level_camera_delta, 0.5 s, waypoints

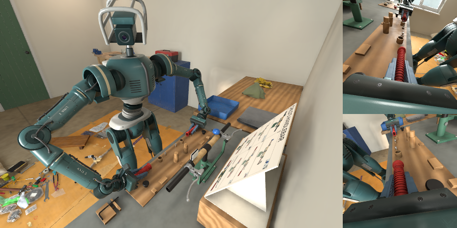R -143 640 536, 59 39 71, 77 0 -64, 28. L 136 639 880, -59 40 -70, -77 0 64, 20. Base. Camera 656, 0 49 87, 100 0 0

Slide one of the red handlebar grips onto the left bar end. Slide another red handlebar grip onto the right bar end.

R500500500500500500499 L500500500500500500508
